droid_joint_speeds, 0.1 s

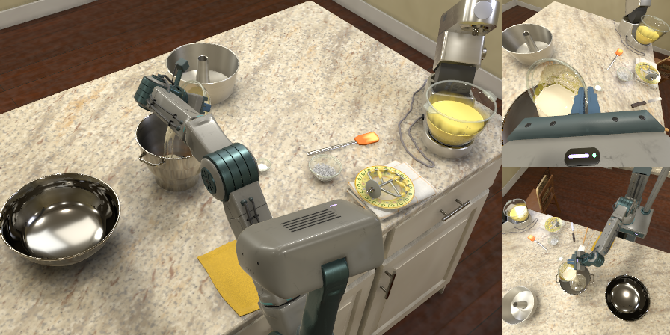R joints 3 40 -4 62 -51 69 -107, 714 -229 279, 14 -77 -62, -91 -34 21, 5. Torso joints 551. Camera -370 550 1312, 55 -48 -68, -63 -78 5

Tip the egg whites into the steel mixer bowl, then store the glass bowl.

[-0.35, 0.19, -0.27, -0.05, -0.46, 0.31, 0.15, 1.00, 0.000]
